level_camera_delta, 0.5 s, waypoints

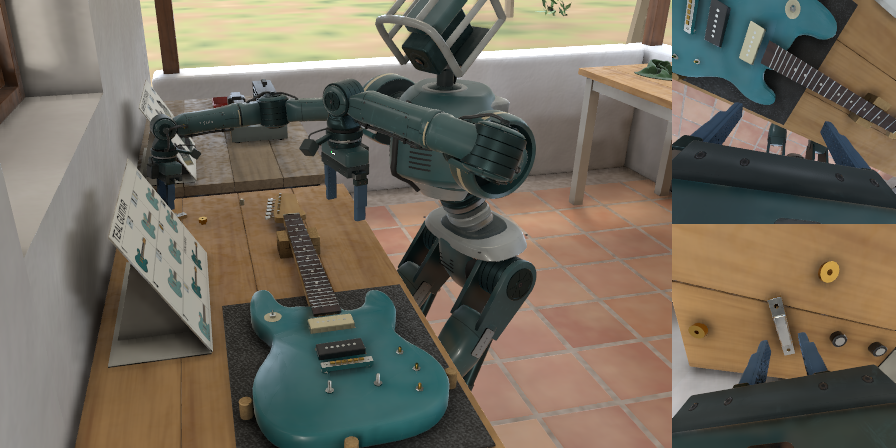R -473 688 1644, -7 100 -7, 62 -1 -78, 40. L 10 500 1178, 0 100 0, -45 0 89, 110. Base. Camera 745, -1 42 91, 100 2 0

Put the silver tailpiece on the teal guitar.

R500542500500499500500 B500500500
